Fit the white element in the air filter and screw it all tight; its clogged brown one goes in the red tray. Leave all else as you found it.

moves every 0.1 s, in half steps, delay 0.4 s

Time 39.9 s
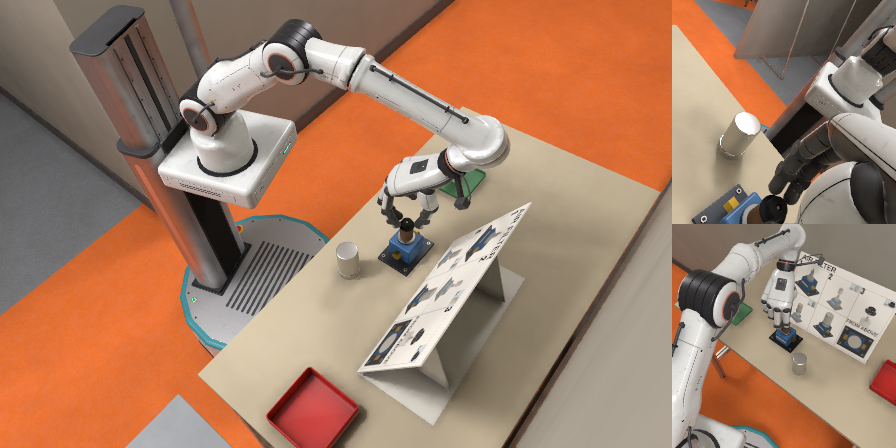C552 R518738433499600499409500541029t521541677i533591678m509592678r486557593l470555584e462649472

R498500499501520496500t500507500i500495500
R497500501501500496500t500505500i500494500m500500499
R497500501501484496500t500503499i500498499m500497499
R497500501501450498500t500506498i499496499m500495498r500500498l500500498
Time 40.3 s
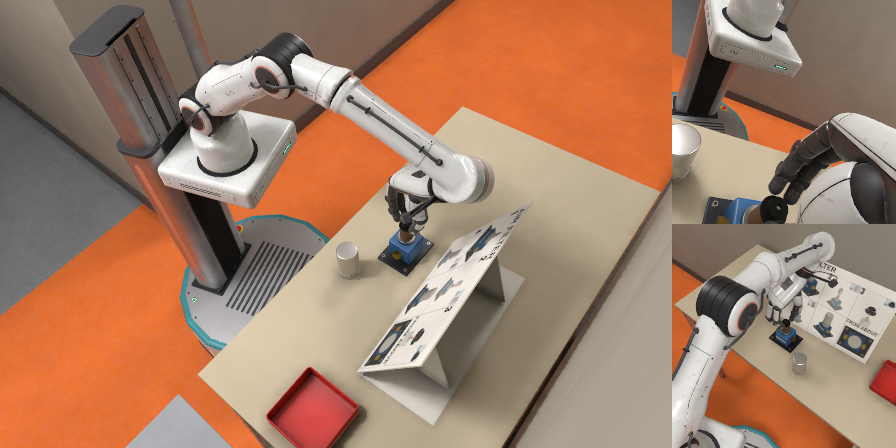C552 R518739433498600499459500591027t521542677i533590678m509591678r486557593l470555584e457648463

R500500500500418500500t501510497i499495498m500492497r500500496l501501496
R502500501500402500500t502510497m500493497r500500496
R499500502499398502500t502510497i499494498m500492497r500500496l501501496
R499500502499394502500r499500496l501501497
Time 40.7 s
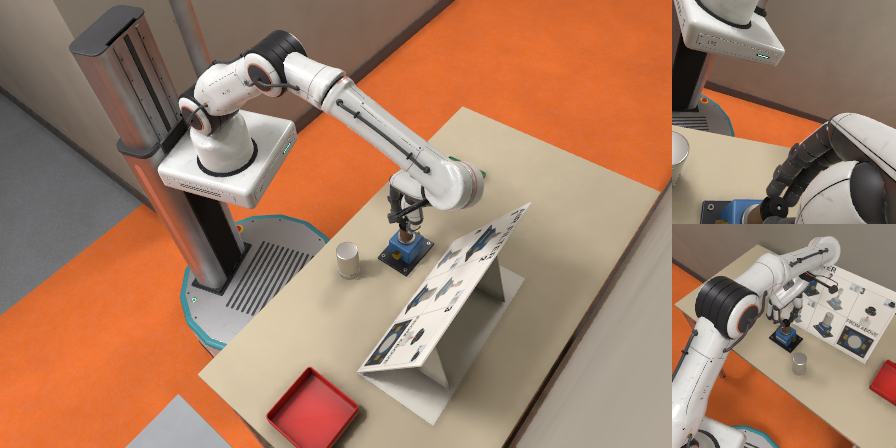C552 R518739433500600500463500593019t521546677i534585679m509589679r486557593l470555584e455647463

R500500500499390502500r499500496l501501497
R500500500499390502500r500501496l500501497
R498498499497386501500
R498498499497388501500r500501496l500501497
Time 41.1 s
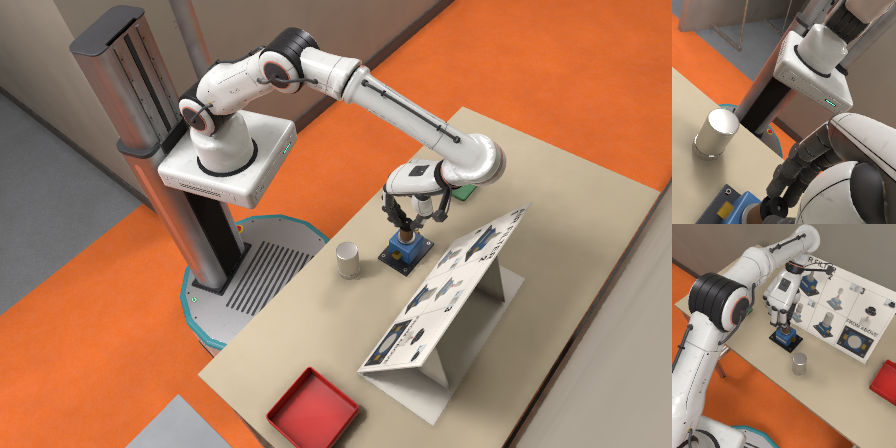C552 R518739433501600501409501541018t521547676i534585678m509588679r486557588l470557579e462648473

R498498499497388501500
R498498499498390499500i499496499r499501497l500501497
R497498501498394499500
R497498501498396499500r499502499l500501499
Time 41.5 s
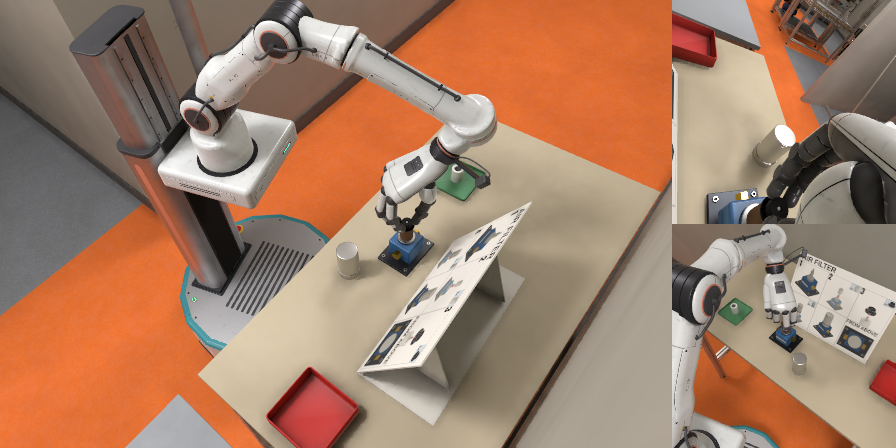C552 R518739433500600501405501470018t521546676i534584678m509587679r486558584l470558576e458639482

R497498501500400500500
R496498499501404498500r500502499
R496500499502404497500
R496500499501414496500
